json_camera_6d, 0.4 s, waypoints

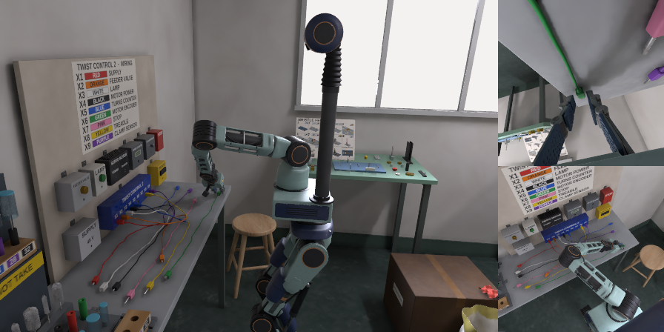R -159 126 1938, 11 38 92, -99 -7 15, 27. Base. Camera 744, 2 -95 -30
{"arm": {"position": [-0.159, 0.126, 1.938], "rotation": [-0.120, 0.922, -0.369, -0.987, -0.070, 0.145], "gripper": 0.027}, "base": [0.000, 0.000, 0.000]}

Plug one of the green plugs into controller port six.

{"arm": {"position": [-0.160, 0.131, 1.939], "rotation": [-0.120, 0.921, -0.370, -0.987, -0.071, 0.144], "gripper": 0.027}, "base": [0.000, 0.000, 0.000]}
